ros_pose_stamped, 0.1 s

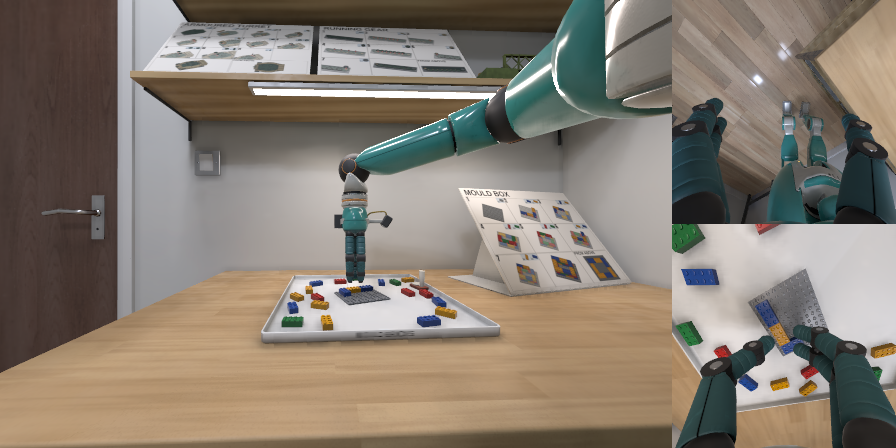R 478 -455 51, -3 2 -100, -65 76 4, 20, tips 0 -19 145, 12 18 147, -12 18 147. L 470 155 219, 0 0 -100, 0 -100 0, 126, tips 0 75 145, 12 -74 147, -12 -74 147. Base. Head -46 0. Camera 158 -65 161, 70 -72 0, -72 -70 0
right_pose: {position: {x: 0.4775, y: -0.4553, z: 0.0514}, orientation: {x: 0.346, y: -0.938, z: -0.016, w: 0.009}}
right_gripper: {position: 0.0200}
right_thumb: {thumb_x: 0.0000, thumb_y: -0.0191, thumb_z: 0.1455}
right_index: {index_x: 0.0115, index_y: 0.0179, index_z: 0.1467}
right_middle: {middle_x: -0.0115, middle_y: 0.0180, middle_z: 0.1469}
left_pose: {position: {x: 0.4701, y: 0.1554, z: 0.2193}, orientation: {x: 1.000, y: 0.000, z: 0.000, w: 0.000}}
left_gripper: {position: 0.1261}
left_thumb: {thumb_x: 0.0000, thumb_y: 0.0751, thumb_z: 0.1454}
left_index: {index_x: 0.0115, index_y: -0.0741, index_z: 0.1465}
left_middle: {middle_x: -0.0115, middle_y: -0.0741, middle_z: 0.1465}
base: {forward: 0.0000, left: 0.0000, turn_left: 0.000}
head: {pan: -0.800, tilt: -0.001}

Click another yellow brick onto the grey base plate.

right_pose: {position: {x: 0.4741, y: -0.4046, z: 0.0457}, orientation: {x: 0.287, y: -0.958, z: -0.012, w: 0.006}}
right_gripper: {position: 0.0211}
right_thumb: {thumb_x: 0.0000, thumb_y: -0.0191, thumb_z: 0.1454}
right_index: {index_x: 0.0115, index_y: 0.0184, index_z: 0.1467}
right_middle: {middle_x: -0.0115, middle_y: 0.0184, middle_z: 0.1469}
left_pose: {position: {x: 0.4700, y: 0.1557, z: 0.2191}, orientation: {x: 1.000, y: 0.000, z: 0.000, w: 0.000}}
head: {pan: -0.798, tilt: -0.001}
